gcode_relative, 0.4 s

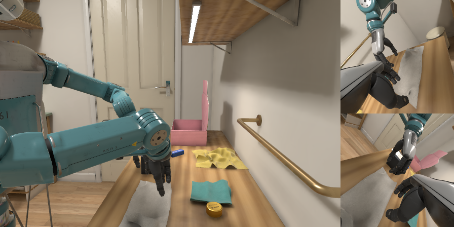R 580 -17 73, 14 2 -99, 3 100 2, 45, tips 15 17 124, 21 77 125, 4 78 125. L 501 94 71, 7 1 -100, -73 68 -4, 46, tips 15 -17 125, 21 -77 125, 4 -77 125. Base. Camera 637 -543 378, -7 98 -19, 100 7 0

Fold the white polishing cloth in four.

T1 G91 G1 X1.4 Y2.5 Z0.0 A0.7 B-0.4 C-1.3 S45.7
T2 G91 G1 X-1.1 Y-21.6 Z1.4 A1.3 B-1.3 C-15.4 S45.2
